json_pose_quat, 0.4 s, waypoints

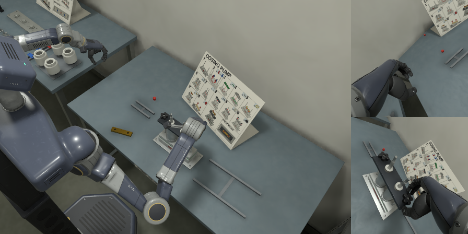R 505 -324 1059, 0 -1 -100, 87 50 -1, 42, tips 15 18 124, 24 76 125, 6 75 125, -10 41 66, -21 39 60. L 521 302 1108, 0 0 -100, -98 19 0, 32, tips 15 -23 124, 23 -70 125, 6 -71 125, -10 -40 66, -21 -39 59. Base. Camera -73 -745 2123, 45 40 -79, 66 -75 0
{"right": {"position": [0.505, -0.324, 1.059], "rotation": [0.001, 0.501, 0.866, -0.005], "gripper": 0.042, "thumb": [0.015, 0.018, 0.124], "index": [0.024, 0.076, 0.125], "middle": [0.006, 0.075, 0.125], "ring": [-0.010, 0.041, 0.066], "little": [-0.021, 0.039, 0.060]}, "left": {"position": [0.521, 0.302, 1.108], "rotation": [0.001, -0.638, 0.770, 0.001], "gripper": 0.032, "thumb": [0.015, -0.023, 0.124], "index": [0.023, -0.070, 0.125], "middle": [0.006, -0.071, 0.125], "ring": [-0.010, -0.040, 0.066], "little": [-0.021, -0.039, 0.059]}, "base": [0.000, 0.000, 0.000]}

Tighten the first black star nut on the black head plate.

{"right": {"rotation": [0.001, 0.489, 0.872, -0.003], "gripper": 0.040, "thumb": [0.015, 0.020, 0.124], "index": [0.024, 0.073, 0.125], "middle": [0.006, 0.073, 0.125]}, "left": {"position": [0.520, 0.302, 1.108], "gripper": 0.033, "ring": [-0.010, -0.041, 0.066]}}
